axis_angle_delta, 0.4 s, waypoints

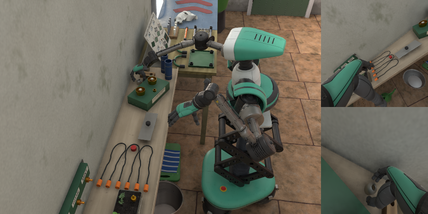R 715 -253 32, 0 -1 -100, 99 -16 0, 51, tips 15 13 124, 24 80 126, 6 79 126, -10 41 66, -21 39 59. L 351 429 335, 0 0 -100, -100 1 0, 96, tips 15 12 123, 21 -106 124, 4 -106 125, -13 -107 122, -28 -104 102. Base. Camera 289 1436 1316, 12 -74 -66, -99 -15 -2

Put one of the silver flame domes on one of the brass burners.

right position: 0.0 0.0 -0.8; rotation: 0.02 -0.77 -0.64 0.1; gripper: 4.9; thumb: 0.0 0.1 0.0; index: 0.0 -0.1 0.0; middle: 0.0 0.0 -0.1; little: 0.0 0.0 -0.1
left position: 0.0 0.0 0.0
base: 0.0 0.0 0.0
